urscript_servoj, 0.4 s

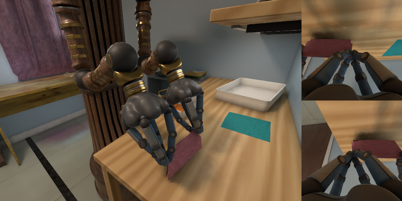R joints -34 0 42 114 3 -84 -50, 655 -314 892, 49 -3 -87, 65 67 35, 0, tips 0 -7 182, 12 -1 181, -1 11 181, -11 1 182. L joints -53 18 16 92 -21 -83 -15, 667 -135 892, 49 -2 -87, -58 74 -34, 3, tips 0 10 182, 11 1 182, 0 -12 181, -8 -1 183. Torso joints 482. Base. Camera 825 -540 1178, -62 68 -40, 75 66 -4
servoj([-0.5857, 0.0023, 0.7329, 1.9823, 0.0440, -1.4668, -0.8697]) # right
rq_move(255) # right
set_thumb([0.000, -0.007, 0.182]) # right
set_index([0.012, -0.001, 0.181]) # right
set_middle([-0.001, 0.011, 0.181]) # right
set_ring([-0.011, 0.001, 0.182]) # right
servoj([-0.9176, 0.3142, 0.2871, 1.5976, -0.3659, -1.4551, -0.2572]) # left
rq_move(252) # left
set_thumb([0.000, 0.010, 0.182]) # left
set_index([0.011, 0.001, 0.182]) # left
set_middle([0.000, -0.012, 0.181]) # left
set_ring([-0.008, -0.001, 0.183]) # left
set_torso([0.482])
set_base([0.000, 0.000, 0.0000])

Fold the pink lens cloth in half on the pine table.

servoj([-0.5850, -0.1351, 0.7076, 2.0619, 0.1247, -1.4146, -0.8387]) # right
set_thumb([0.000, 0.012, 0.172]) # right
set_index([-0.010, 0.000, 0.167]) # right
set_middle([0.000, -0.013, 0.166]) # right
set_ring([0.014, 0.000, 0.167]) # right
servoj([-0.9730, 0.2443, 0.2566, 1.6698, -0.3978, -1.4785, -0.1482]) # left
rq_move(255) # left
set_thumb([0.000, -0.010, 0.170]) # left
set_index([-0.014, 0.000, 0.167]) # left
set_middle([-0.001, 0.012, 0.166]) # left
set_ring([0.018, 0.000, 0.168]) # left
set_base([0.000, 0.000, -0.0002])
